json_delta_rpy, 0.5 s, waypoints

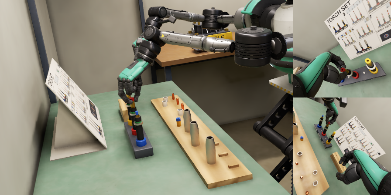R 530 -288 182, 0 0 -100, 85 52 0, 29, tips 15 25 124, 23 69 126, 6 69 125, -10 40 66, -21 39 59. L 647 2 142, 0 1 -100, -98 -20 0, 7, tips 16 -35 124, 23 -59 125, 6 -57 125, -10 -40 59, -21 -41 53. Base. Camera 774 1106 519, -15 -93 -32, -97 20 -12

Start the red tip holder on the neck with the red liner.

{"right": {"position": {"x": 1.5, "y": 0.7, "z": 0.2}, "thumb": {"thumb_x": 0.1, "thumb_y": -0.2, "thumb_z": 0.0}, "index": {"index_x": -0.2, "index_y": 0.0, "index_z": 0.0}, "middle": {"middle_x": 0.0, "middle_y": 0.1, "middle_z": 0.0}, "ring": {"ring_x": -0.1, "ring_y": 0.2, "ring_z": 0.3}, "little": {"little_x": 0.2, "little_y": 0.0, "little_z": 0.0}}, "left": {"position": {"x": 1.3, "y": 0.3, "z": -1.2}, "rotation": {"roll": -0.2, "pitch": 0.1, "yaw": -59.2}, "grip": 0.00, "thumb": {"thumb_x": -0.9, "thumb_y": -10.9, "thumb_z": -3.5}, "index": {"index_x": -1.1, "index_y": 5.1, "index_z": -1.8}, "middle": {"middle_x": -0.1, "middle_y": 5.5, "middle_z": -2.1}, "ring": {"ring_x": -0.9, "ring_y": -1.5, "ring_z": -2.3}, "little": {"little_x": 0.1, "little_y": -0.4, "little_z": -2.0}}, "base": {"forward": 0.0, "left": 0.1, "turn_left": 0.0}}
